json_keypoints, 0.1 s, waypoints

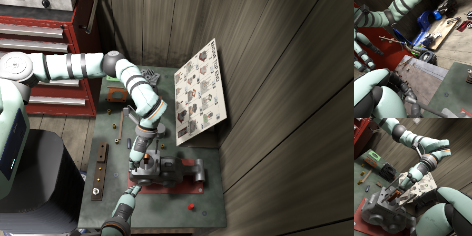R 474 -184 1082, 7 20 -98, 37 91 21, 81, tips 13 -10 103, 18 89 104, 3 90 105. L 488 -35 1023, -1 -3 -100, 25 97 -3, 0, tips 14 -29 91, 15 -47 93, 5 -37 53. Base. Camera 512 -332 1797, 12 51 -85, 99 -2 13
{"right": {"points": [465.5, -207.5, 1199.0, 456.0, -229.6, 1071.1, 492.7, -138.4, 1092.1], "thumb": [12.7, -10.4, 103.3], "index": [17.8, 89.0, 104.3], "middle": [3.4, 89.6, 105.3]}, "left": {"points": [489.1, -31.5, 1142.6, 490.3, -24.9, 1022.3, 485.3, -44.5, 1022.9], "thumb": [13.6, -29.4, 90.6], "index": [15.4, -46.9, 93.0], "middle": [5.3, -37.5, 53.0]}, "base": [0.0, 0.0, 0.000]}

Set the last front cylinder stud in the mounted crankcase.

{"right": {"points": [464.1, -206.4, 1199.4, 455.3, -229.5, 1071.6, 492.6, -138.3, 1092.2], "thumb": [12.6, -10.3, 103.3]}, "left": {"points": [486.0, -29.1, 1143.0, 481.8, -21.3, 1022.6, 494.4, -44.8, 1023.6], "thumb": [13.9, -23.6, 90.6], "index": [14.3, -52.8, 92.3], "middle": [5.2, -37.5, 53.2]}, "base": [0.1, -0.2, 0.000]}
